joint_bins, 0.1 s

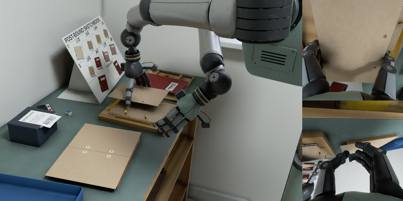R joints 68 12 -123 124 -10 -79 33, 348 102 77, 59 42 -69, -44 88 16, 14, tips 0 -17 145, 23 15 147, 0 15 147, -23 15 147. L joints 83 -17 -119 37 -70 25 68, 565 -80 57, -14 -3 -99, -18 98 -1, 126, tips 0 85 139, 23 -83 141, 0 -83 140, -23 -82 141. Torso joints 816. Base. Camera -74 935 654, 44 -77 -46, -86 -51 5

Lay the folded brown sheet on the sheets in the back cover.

128 128 128 128 128 128 128 29 128 128 128 128 128 128 128 128 128 128 128 128 128 127 127 126 128 129 127 255 128 128 128 128 128 128 128 128 128 128 128 128 128 128 128 128
